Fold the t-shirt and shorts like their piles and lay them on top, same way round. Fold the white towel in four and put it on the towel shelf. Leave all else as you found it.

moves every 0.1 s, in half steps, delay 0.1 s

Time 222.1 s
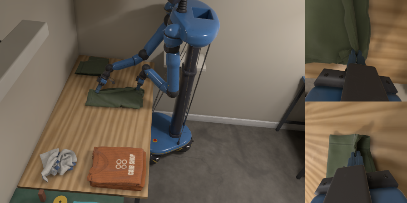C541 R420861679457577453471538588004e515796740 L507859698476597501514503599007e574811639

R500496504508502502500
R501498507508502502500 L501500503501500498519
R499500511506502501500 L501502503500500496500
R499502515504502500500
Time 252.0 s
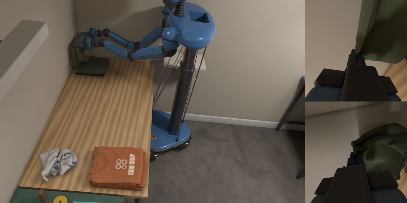C541 R369794802402519504519598500007e503802785 L367794755402519503519598499008e491777709

R496520503 L494518499
R502524501 L501522498
R504526500501500498500 L505524498501498498500
R509532500500500496500 L510532498500498496500
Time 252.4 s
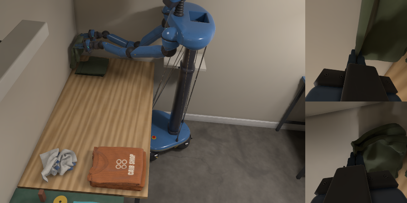C541 R367799803402517504517598499007e503802785 L366798755402518504517598499008e489774709

R512532499500500496500 L513534498500500496500
R516532500500500496500 L514534499500500496500
R518532500498500495500 L519532499499500493500
R522532501499500493500 L524532497499500493500
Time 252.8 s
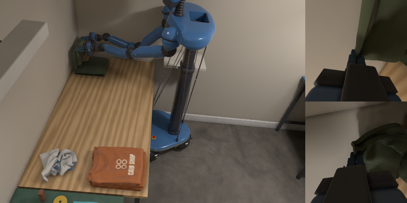C541 R370808803403522504522598499007e506805784 L368807755403522503522597499008e491777709

R528532499499500493500 L529532497501500494500
R530534500499502493500 L530532498501500494500
R530532500501502494500 L530532498499500493500
R530532500501500494500 L528532499499500493500
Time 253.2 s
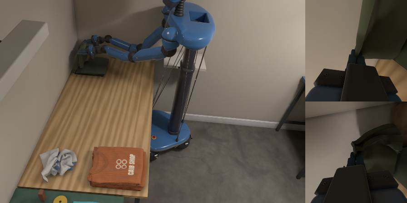C541 R375814803404527504527596499007e510808784 L374814755404527504527596500008e495784708

R530532500499500493500 L529532497499500493500
R530532500498500490500 L530532498499500493500
R530530500500500491500 L530530498500498491500
R532530499500500491500 L530530498500498491500
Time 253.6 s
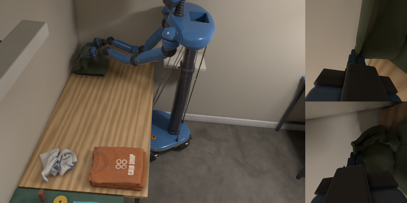C541 R383823802406534504534594499007e516812783 L381823754406534503534594499008e501792706

R534530500500500491500 L533530497500500491500
R535530498500500491500 L535530498498500490500
R535530498500500491500 L538530497498500492500
R537530499500500491500 L538530497499500493500
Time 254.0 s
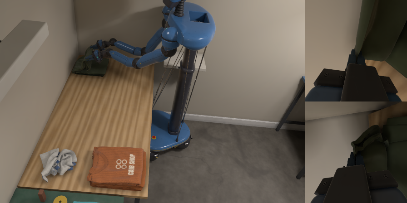C541 R389829802408540504540592499007e521814782 L387829754408540503540592499008e505796704

R539532498500500491500 L539532498500500491500
R539530498500502491500 L539530498500500491500
R539530498498502490500 L539528498500500491500
R539528498498500490500 L538528497500500491500
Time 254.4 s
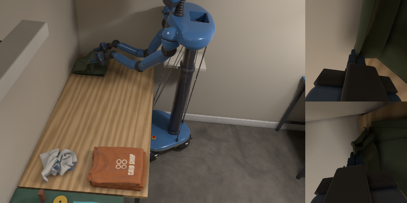C541 R399837802412547504547588498007e529818780 L397837754412547503547588498008e512803702

R539526498500500491500 L538528497500498491500
R537526499500500491500 L538526497498498490500
R537526499500500491500 L537526499498500490500
R537524499499500493500 L537524499500500491500
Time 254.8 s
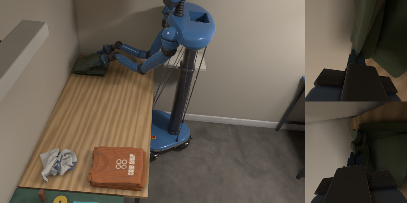C541 R406842801415552504552585498007e534820779 L405842753415552503552585498008e516806700

R535524498498500492500 L535522498500500491500
R521514500499500493500 L522512498
hold
hold
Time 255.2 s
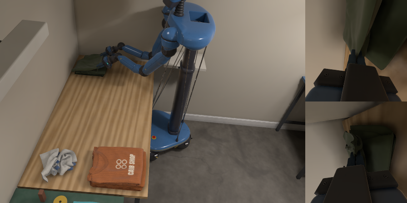C541 R413847801418557503557582498007e538822779 L411847753418557503557582498008e519809698

hold
hold
hold
R511504497 L511504497499500497500
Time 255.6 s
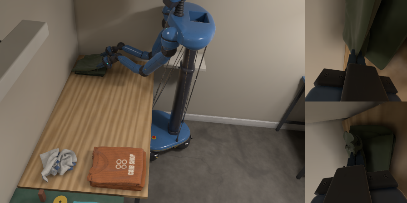C541 R413847801418557503557582498007e538821779 L411847753418557503557582498008e519809698

R521510495501500498500 L521510495
R523512494499500497500 L523512494499500497500
R522510493499500497500 L522512493500500496500
R519510494500500496500 L519512494
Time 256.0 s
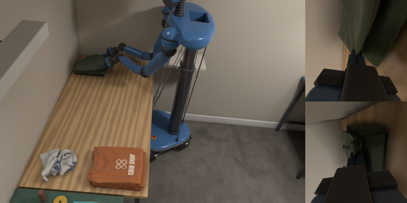C541 R417849800419558503558581498007e542823778 L416849752419559503559581498008e522811697

R518514496 L519512494
R516512495 L516512495499500497500
R515510497501500498500 L515512497
R515512497 L515512497501500498500
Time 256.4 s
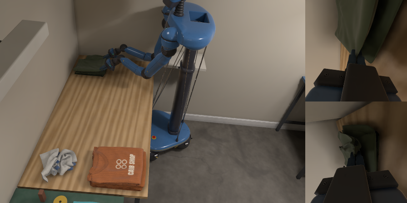C541 R421852799420560503559580498007e545823777 L419852751420560503560580497008e524813695

R513512498499500497500 L514512496501500498500
R511512497 L511512497
R510512498 L510510498499500497500
L507506499
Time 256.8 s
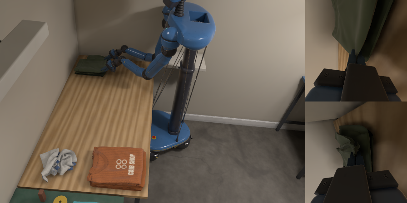C541 R423855799420561503561580498007e547824776 L421855751420560503560580498008e526814694

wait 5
R500500500
hold
hold
R500500500501500498509 L501498498501500498510
R502498501501500498514 L501498498501500498513
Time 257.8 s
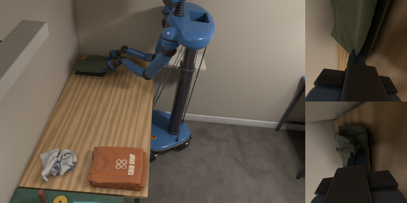C541 R423855799421561503561580498007e547824776 L422855751421561503561579498008e526814694

R503496499499500497500 L501498498
R503496499499500497519 L503496499499500497518
R500496500
R502496501499500497500 L502494501499500497500
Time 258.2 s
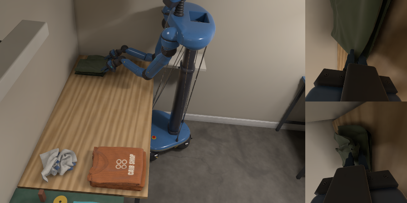C541 R424855799421562503562579498025e547824776 L422855750422562503562578498022e526814694

R507494499499500493500 L506492501499500493500
R512488499499500488500 L513488500501500489500
R519484499500500487500 L519486499500500487500
R525482500500500487500 L526484498499500486500
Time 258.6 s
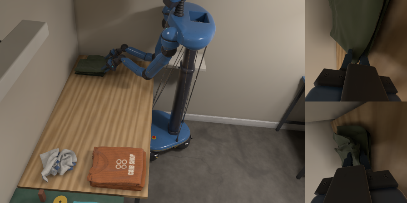C541 R425854798425566503566575497026e546823776 L424853751425566503566575498026e526814694

R528482499499500486500 L528480499499500486500
R526480498499500486500 L527480501499500486500
R522478498500500482500 L523480499500500482500
R520478497501500478503 L520478497501500478503
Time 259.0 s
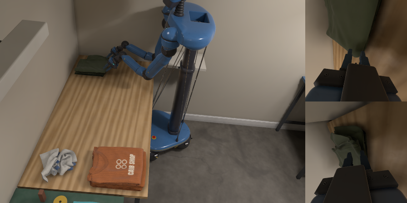C541 R431849798432573503573568497026e546823776 L429849750433574502574567497026e526814694

R519476494500500475500 L519476494499498477500
R519474494498500474504 L519474494499498477504
R517472493497500476500 L517472493500500475500
R517472493498500478500 L515470492499500477500
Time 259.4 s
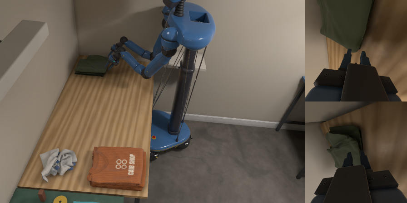C541 R436843797449586502586551497030e538821778 L434843749448586502586552497030e522811696

R512482495500500487500 L510482494499500486500
R504494497 L504494497
hold
hold
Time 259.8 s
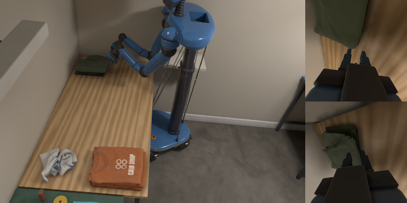C541 R438840796456590502590544497030e535821779 L436840748456590502590544497030e520810697

hold
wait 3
L499502502
hold
hold
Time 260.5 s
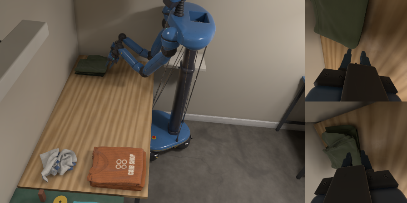C541 R438840796456590502589544497030e535821779 L436840748456590502590544497030e520810697

hold
R500486496506490501500 L502478479506490506500
R499472493513478505503 L504456459513480509503
R498466490517474507500 L506450451517478511500
R498466490515474506505 L505452453517476511505
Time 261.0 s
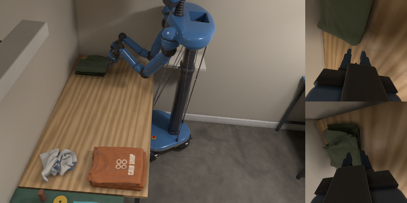C541 R438837796454589503589546506030e535821778 L436836744453588503588547506030e522812694

R497466489515474506500 L504452454515476510500
R496470491515474506500 L502452454515478510507
R496472491515474506500 L502452454515478510500
R496470491515476506503 L501452455515476510508
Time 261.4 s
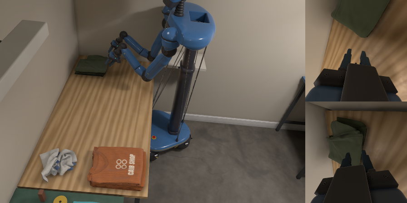C541 R437830793449586503583548529035e534820778 L437825734445583505581552527031e525815689

R495470488515476506500 L501452455514476512500
R495472488515474506500 L502452454514476512500
R494472490515474506500 L500452453517476511500
R493472492515474506503 L499452454517478511500
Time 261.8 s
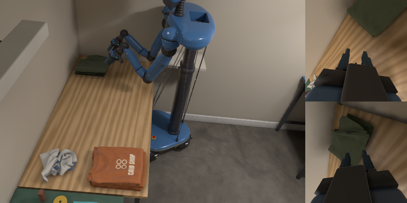C541 R436823791444583503571546553038e533820777 L438812722436577503567554550039e527817685

R492474489518476505500 L497454455518482512500
R490474488518476505500 L497452455524484515504
R488474489518476505500 L498452453526484516500
R485474490518476505500 L498452453526484516505
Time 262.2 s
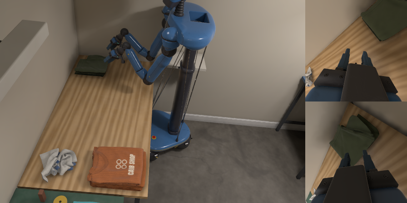C541 R434818789441581503559541569041e531819777 L437803713429570505556551566039e528818682

R483476489518476505500 L495452454526484516500
R481476490518476505500 L495454454526484516500
R477476488519476508500 L495454454526484516500
R475476487519476508503 L492452455526484516500
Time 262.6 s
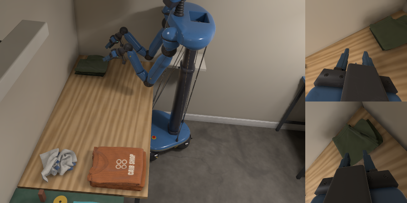C541 R429812786437577502541531586041e527818777 L436791701419558510539540583044e529820676

R474476489518476505500 L493452453526484516500
R472478489518476505500 L493452453526484516504
R470478489518476505500 L490452454526484516500
R468478488518476505500 L490452454526482516505
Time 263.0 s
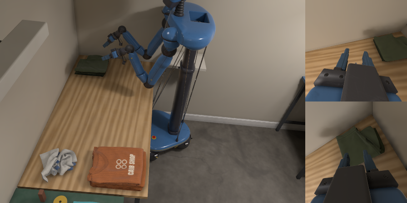C541 R424807784434575501525521595044e523816777 L435782692413548510526528592044e529820673

R466480487518476505500 L489452456526484516500
R465480488518476505500 L489452456525484518500
R465478488517478507500 L489454453525484518500
R467482489517478507500 L489456456524484515500
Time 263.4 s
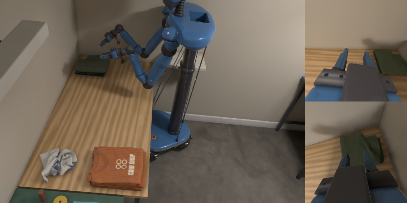C541 R415802781431572498504506600044e516812776 L432770681406533506509509599049e527819670

R479488493512486504500 L493472474516490508500
hold
hold
hold
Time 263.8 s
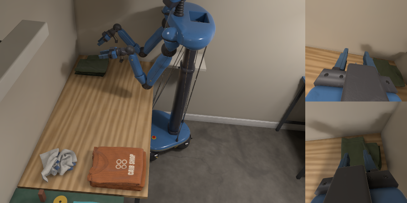C541 R412800779429571497495499600044e514811776 L431765676404528503503499600049e525819669

hold
hold
B500503500
B499508500
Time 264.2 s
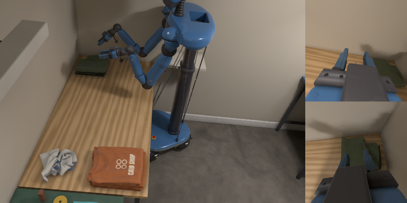C541 R412800779429571497495500600044e514811776 L431765676404528503503500600049e525819668

B498515500
B497522500
B496528499
B495534500
